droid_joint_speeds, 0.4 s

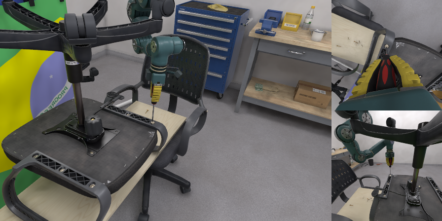R joints 33 -59 65 107 -3 -116 108, 116 -161 896, -7 -1 -100, 61 -79 -4, 14. Torso joints 319. Base. Camera 529 -955 1425, -34 76 -55, 89 45 7

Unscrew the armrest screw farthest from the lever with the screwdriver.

[0.07, -0.06, 0.13, -0.14, 0.06, 0.04, 0.84, 0.96, 0.012, 0.000, 0.000, 0.000]
